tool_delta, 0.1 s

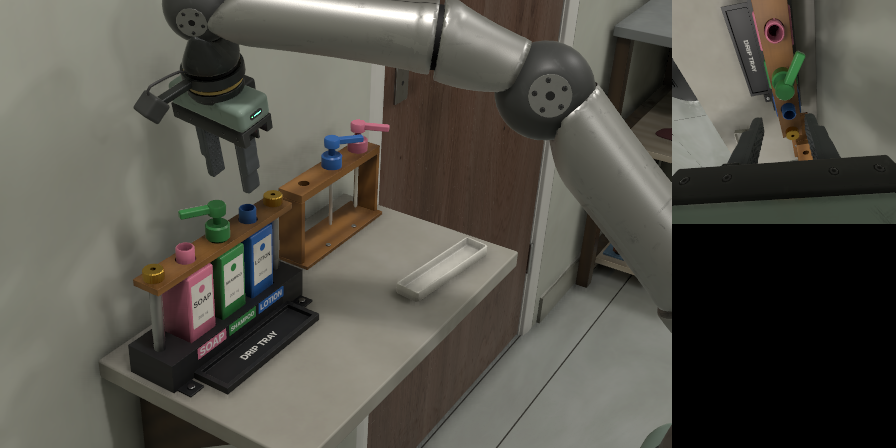R -111 522 1025, 10 97 22, -78 -6 62, 46. Camera 742, 1 50 87, 100 -2 0

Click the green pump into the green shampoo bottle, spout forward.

R516505503506519508500
